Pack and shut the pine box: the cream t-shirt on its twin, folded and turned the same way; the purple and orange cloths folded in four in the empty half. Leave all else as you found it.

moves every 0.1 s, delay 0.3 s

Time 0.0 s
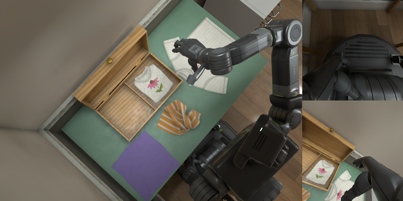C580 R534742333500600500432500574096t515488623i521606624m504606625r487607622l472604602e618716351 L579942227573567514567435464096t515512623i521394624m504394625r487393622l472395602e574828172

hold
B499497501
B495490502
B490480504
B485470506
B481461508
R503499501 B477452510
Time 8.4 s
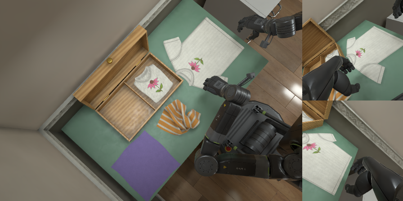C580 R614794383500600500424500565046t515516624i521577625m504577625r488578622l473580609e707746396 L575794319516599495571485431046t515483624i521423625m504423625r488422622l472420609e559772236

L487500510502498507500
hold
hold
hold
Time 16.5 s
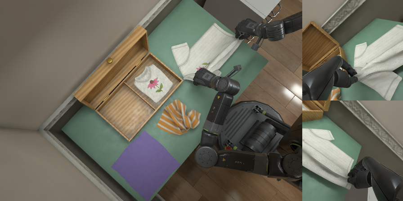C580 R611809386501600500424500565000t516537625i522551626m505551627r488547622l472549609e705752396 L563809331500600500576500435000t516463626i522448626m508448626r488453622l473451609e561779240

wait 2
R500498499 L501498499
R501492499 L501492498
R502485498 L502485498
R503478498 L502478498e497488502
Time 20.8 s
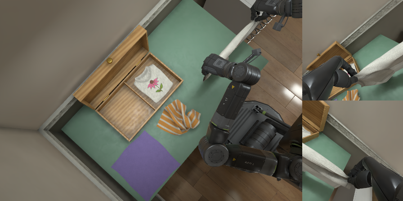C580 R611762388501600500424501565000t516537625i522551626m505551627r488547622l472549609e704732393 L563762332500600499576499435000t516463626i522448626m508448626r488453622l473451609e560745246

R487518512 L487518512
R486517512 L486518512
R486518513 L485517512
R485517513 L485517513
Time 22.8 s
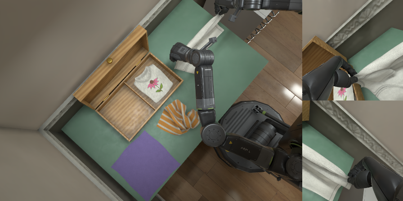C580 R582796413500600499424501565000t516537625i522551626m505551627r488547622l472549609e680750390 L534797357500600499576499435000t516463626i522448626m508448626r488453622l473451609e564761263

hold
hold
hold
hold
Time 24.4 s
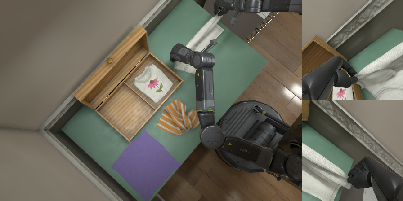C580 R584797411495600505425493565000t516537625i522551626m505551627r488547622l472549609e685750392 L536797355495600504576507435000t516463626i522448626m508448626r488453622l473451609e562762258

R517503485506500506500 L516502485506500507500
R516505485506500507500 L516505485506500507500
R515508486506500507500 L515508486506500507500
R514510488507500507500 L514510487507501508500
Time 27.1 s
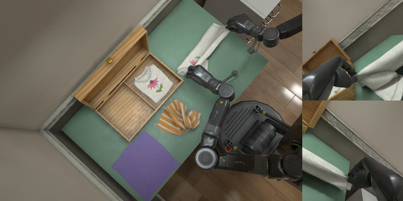C580 R599808398466589530433454559000t516538625i522551626m505551627r488547622l472549609e703753396 L552810341462586533565551444000t516463626i522448626m508448626r488453622l473451609e560779236

R500507500499505498500 L500508500503500504500
R500508499499505498500 L502508499503500504500
R501509498498506498500 L505509496
R502509497498506498500 L507508494
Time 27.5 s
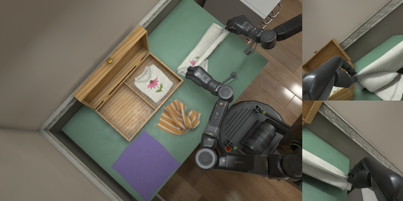C580 R599812398470590531436457564000t516538625i522551626m505551627r488547622l472549609e700754396 L551814341458583536563556446000t516463626i522448626m508448626r488453622l473451609e561782235

R505509495499505499500 L508508492
R508510493499503499500 L508508491
R510510491499502499500 L509508491
R511510490 L510508492
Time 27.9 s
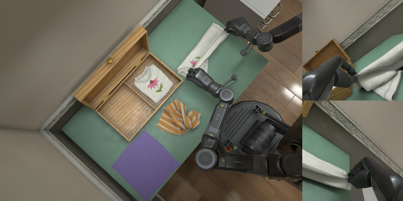C580 R600816397474592531440460569000t516538625i522551626m505551627r488547622l472549609e696756395 L553818340456582538562558447000t516463626i522448626m508448626r488453622l473451609e562785234

R511509490499501499500 L509507492e501503498
R510508491 L509506493e501502498
R509508492499500499500 L508506493e501503497
R509508492499500499500 L507507493e502504497
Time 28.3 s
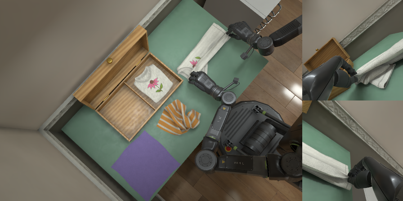C580 R604820394476592530441461571000t516538625i522551626m505551627r488547622l472549609e697758395 L557821337456582538562558447000t516463626i522448626m508448626r488453622l473451609e563787232

R508508493 L507508493
R507506494499500499500 L506505495
L504503497
hold
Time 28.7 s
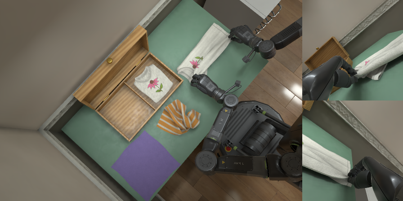C580 R607824391477593529441463572000t516538625i522551626m505551627r488547622l472549609e698760395 L560824334456582538562558447000t516463626i522448626m508448626r488453622l473451609e564789230

hold
hold
R501499499
hold
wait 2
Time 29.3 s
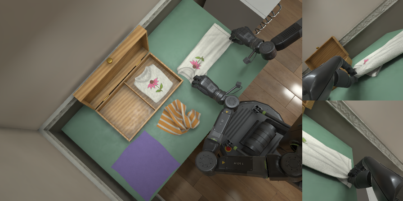C580 R608825390478593528441464572000t516538625i522551626m505551627r488547622l472549609e698760395 L561825333456582538562558447000t516463626i522448626m508448626r488453622l473451609e564790230

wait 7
R501500499499500500500 L501499499t504460479
Rt503530486i498486494m500493495r499505500l499505501 L501500498t503470485i498515493m497507495r499495500l498496501
R501500499499500499500t501507496i499505500m499508499r499515501l498511501 Lt500493495i499498498m497494498r499487501l498487501
Rt499488499i500516500m499521501r499519501l500521500 Lt499512499i499485500m497485499r499476502l499480500
Rt499483500i499518499m500517499r500517499l501515500 Lt499516500i499483499r500484500l501482499
R501499499t499482501i498515499m500512499r501510499l501509499 Lt500517501i499484499m499487500r501493498l501491499
Rt500492500i499506499m500503498r501505499l501505499 Lt500507500i500494499m499494500r501497498l501495499
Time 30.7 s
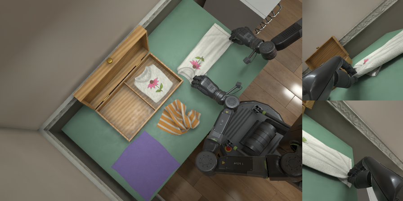C580 R609826390479594527440466572001t516540624i523555626m504556626r487557623l471557610e698760395 L561826333456582538562558447002t515461624i522445626m505444625r487444623l471442610e564790230

Rt500498500i499501500m500501500 Li500499500
Rt500501500l500503500
L501498499
R502496498499500500500 L503495497
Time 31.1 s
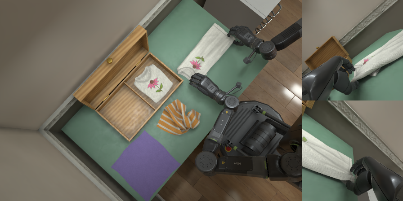C580 R609826390479594527440466572034t515522624i521571625m504571625r487570622l472571609e698760395 L561826333456582538562558447033t515477624i521429625m504429625r487431621l472428609e564790230

R505492496 L506491495499500499500
R507488493498500499500 L510486491499500498500
R508486492498500498500 L512483490498500497500
R509483492497500497500 L511481490496500496500
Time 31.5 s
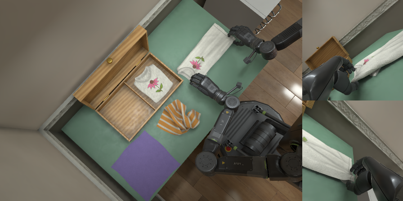C580 R609825389479594526440467573032t515523624i521571625m504571625r487571621l472573609e699759396 L562824332456582537562557446033t515477624i521430625m504429625r487430621l472427609e564789229

R510481492496499497500 L509480493494500494500
R509479492496498496500 L507479494493500493500e493483504
R508479492496497496500e509483500 L506480495493500492500e493482505
R508478493495497496500 L505480495493500492500e494482505
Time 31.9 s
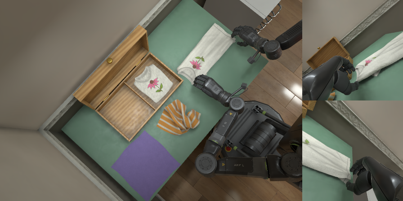C580 R613819386482596522439472574032t515523624i521571625m504571625r487571621l472573609e702756396 L566817329461586533565551444033t515477624i521430625m504429625r487430621l472427609e563786229

R508478493495497496500 L506480495493500492500
R507480493496497496500 L506481495493500492500
R506483494497497497500 L505484495494500493500
R505486495497497498500 L504487496495500495500
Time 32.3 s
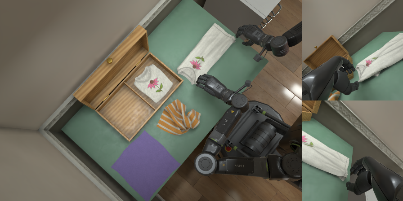C580 R616810383487598515434480573032t515523624i521571625m504571625r487571621l472573609e706749396 L568810327471593524570538440033t515477624i521430625m504429625r487430621l472427609e560779230

R504488496497498498500 L503490497496500496500
L502493499
L501497499
R501499499
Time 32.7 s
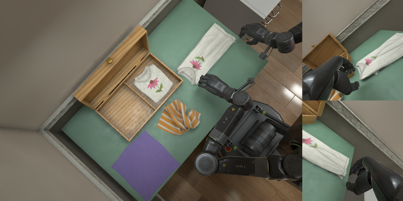C580 R619805381490599511431485571032t515523624i521571625m504571625r487571621l472573609e709746396 L570805325479596518573527437033t515477624i521430625m504429625r487430621l472427609e559775232

hold
hold
L496495493499500499500
L492491486498500498500
L487486479498500497500
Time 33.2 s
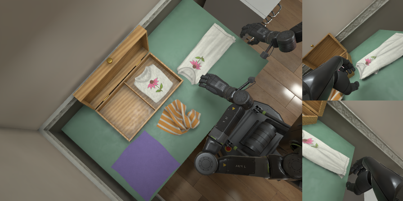C580 R619804381491599510431486571032t515523624i521571625m504571625r487571621l472573609e709746396 L571805325480596517573526437033t515477624i521430625m504429625r487430621l472427609e559775232

L485484475497500496500
L482481471496500495500e500482467
L481480469496500495500e501481464
L480478467496500495500e504482465
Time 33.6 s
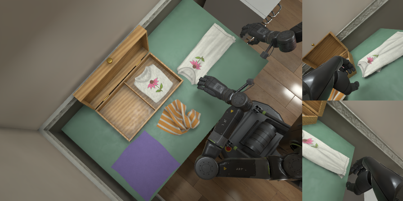C580 R619804381491599510431486571032t515523624i521571625m504571625r487571621l472573609e709746396 L567801319483597515574523436033t515477624i521430625m504429625r487430621l472427609e559771224

L480479467495500495500e505485466
L479478467495500495500e507485468
L480480468496500495500e508487471
L481481471496500496500
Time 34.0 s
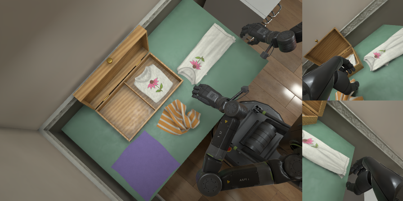C580 R619804381491599510431486571032t515523624i521571625m504571625r487571621l472573609e710745396 L560793306490599509575514435033t515477624i521430625m504429625r487430621l472427609e560764210

L483483473496500496500
L486485478497500497500
L490488482498500497500
L495492490
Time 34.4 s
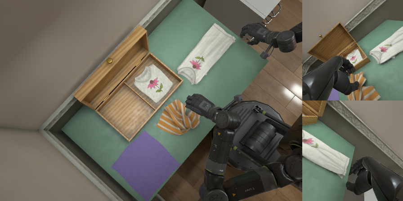C580 R619804381491599510431486571032t515523624i521571625m504571625r487571621l472573609e709745396 L552786294496600503576505435033t515477624i521430625m504429625r487430621l472427609e563760199

hold
hold
L501499500
hold
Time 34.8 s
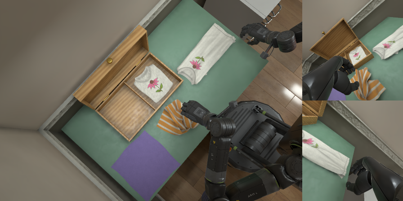C580 R619804381491599510431486571032t515523624i521571625m504571625r487571621l472573609e709745396 L548782287500600501576501434033t515477624i521430625m504429625r487430621l472427609e565758195

hold
R500500498498501501500
R499502496495502501500
R499505493491503502500
R498507490488504503500
R497508487484506504500
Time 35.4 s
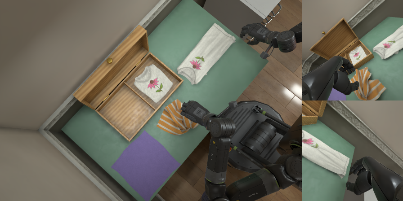C580 R618805380490599509432487572032t515523624i521571625m504571625r487571621l472573609e709746396 L548782287500600501576501435033t515477624i521430625m504429625r487430621l472427609e565758196

R495509484480507505500e502507501
R493508482476509506500e503508501
R492508480472512507500e504511501
R490505477468515508500e504513501
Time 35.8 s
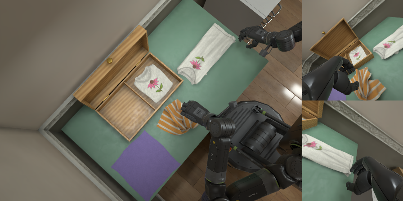C580 R617808375486599491437498577032t515523624i521571625m504571625r487571621l472573609e710749396 L548782287500600501576501435033t515477624i521430625m504429625r487430621l472427609e565758196

R489502477465517508500
R487498478462519508500
R484493481457522508500
R483488484454525507500
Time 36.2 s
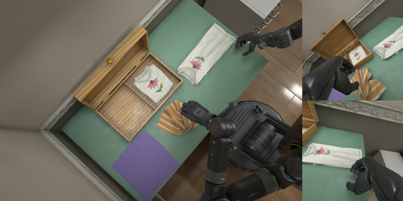C580 R613810365473586457450526583032t515523624i521571625m504571625r487571621l472573609e711754397 L548782287500600501576501435033t515477624i521430625m504429625r487430621l472427609e565759196

R482483488453526507500
R481478491451526507500e508515499
R481474494451524507500
R482470496451521507500
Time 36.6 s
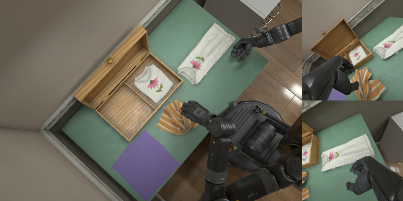C580 R605806357448546429470569566032t515523624i521571625m504571625r487571621l472573609e714761397 L548782287500600501576501435033t515477624i521430625m504429625r487430621l472427609e565759196

R485468495453518507500
R487465496455516507500e503514498
R488464497456514507500e500513498
R489465503457514507500e500515497
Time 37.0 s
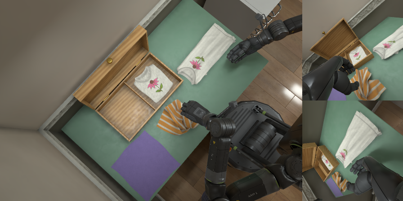C580 R596793354423492436477596516032t515523624i521571625m504571625r487571621l472573609e716768396 L548782287500600501576501435033t515477624i521430625m504429625r487430621l472427609e565758196

R490469512458515506500e500516497
R491473522462517505500e500513497
R492478532466518504500e500510498
R493480540472519503500
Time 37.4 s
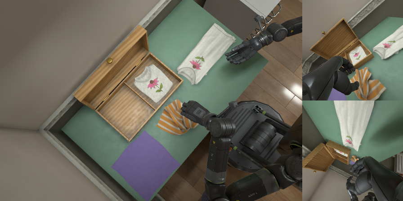C580 R591778356415456470468587464032t515523624i521571625m504571625r487571621l472573609e716773395 L548782287500600501576501435033t515477624i521430625m504429625r487430621l472427609e565758195

R495485546477520501500
R497487550480521499500e500496501
R500493551483520497500e500496501
R502499549484519494500e499496501
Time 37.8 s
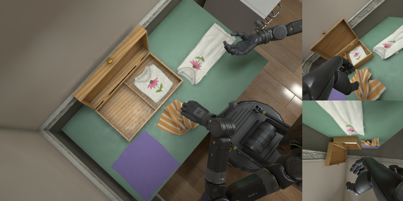C580 R587770371415449514452564440032t515523624i521571625m504571625r487571621l472573609e715775395 L548782287500600501576501435033t515477624i521430625m504429625r487430621l472427609e565758196

R504503547484519492500e499494501
R507507542484518490500e499493501
R509512537484516489500e499493501
R511516531484514487500e499493501
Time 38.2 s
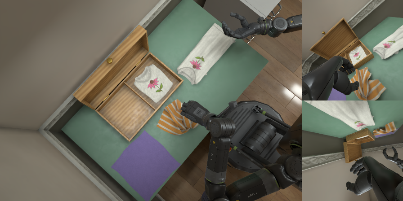C580 R586768393421461548439553441032t515523624i521571625m504571625r487571621l472573609e715773395 L548782288500600501576501435033t515477624i521430625m504429625r487430621l472427609e565758196

R512518526484512486500e499493501
R513518518484509485500e499494501
R515519513483507485500e499494501
R515519507482506485500e498495501
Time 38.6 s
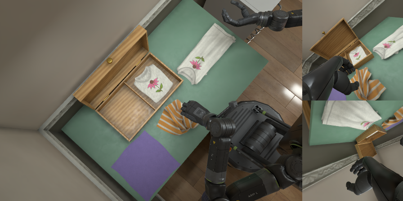C580 R590775409430487570435551444032t515523624i521571625m504571625r487571621l472573609e715770395 L548782288500600501576501435033t515477624i521430625m504429625r487430621l472427609e565758195

R517519505480506484500e497496501
R518519503476508484500e495498501
R521519501472510484500e493500500
R523518498468512485500e492503500
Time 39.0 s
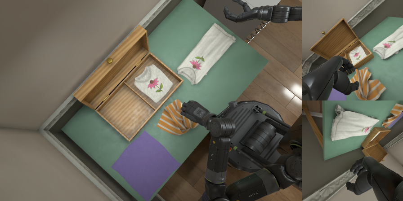C580 R595784414438518576440551438032t515523624i521571625m504571625r487571621l472573609e715768396 L548782288500600501576501435033t515477624i521430625m504429625r487430621l472427609e565758195

R524515494467513485500e491506499
R523512490468513486500e490507499
R522506487470511486500e490505499
R521503486472509487500e491505499
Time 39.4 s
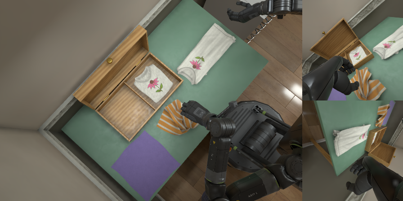C580 R604793414456559568441538429032t515523624i521571625m504571625r487571621l472573609e712769396 L548782287500600501576501435033t515477624i521430625m504429625r487430621l472427609e565758196

R520500484474507488500e491506499
R518498484477505490500e493506499
R517496485480503491500e494505499
R515494486482502492500e494504499
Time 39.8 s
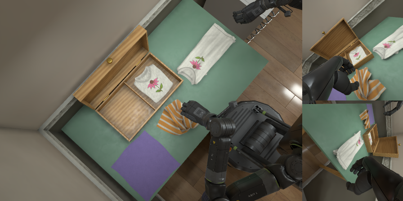C580 R614797408479589541436520426032t515523624i521571625m504571625r487571621l472573609e709771395 L548782288500600501576501435033t515477624i521430625m504429625r487430621l472427609e565758195

R514493487484501493500e494504499
R512494489487501494500e495504499
R510494492489500495500e496503499
R508495494492500496500e496502499
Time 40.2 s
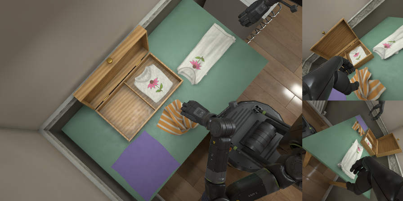C580 R621796401492598516435507425032t515523624i521571625m504571625r487571621l472573609e707773395 L548782288500600501576501435033t515477624i521430625m504429625r487430621l472427609e565758195

R506496495494500497500
R504497497
hold
R501499500500500500500
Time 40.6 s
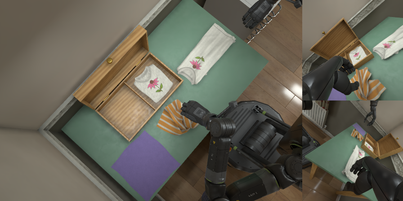C580 R625795398499600502435501424032t515523624i521571625m504571625r487571621l472573609e706774394 L548782288500600501576501435033t515477624i521430625m504429625r487430621l472427609e565758195

hold
R501499499
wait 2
Le498512506
Le497521510
